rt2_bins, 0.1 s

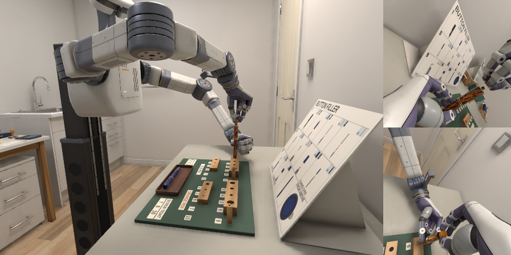R 549 26 993, 0 0 -100, 57 82 0, 7, tips 14 35 124, 24 58 125, 6 56 125, -10 43 56, -22 41 51. L 549 33 888, -39 -92 1, -92 39 8, 9, tips 15 -34 125, 24 -57 126, 7 -58 125, -10 -43 56, -22 -41 51. Base. Camera 570 -825 1121, -22 96 -18, 97 22 -3

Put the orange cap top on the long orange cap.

0 128 128 128 128 128 128 255 128 128 128 128 128 128 128 128 128 128 128 128 128 128 128 128 128 128 128 128 128 255 128 128 128 128 128 128 128 128 128 128 128 128 128 128 128 128 128 128
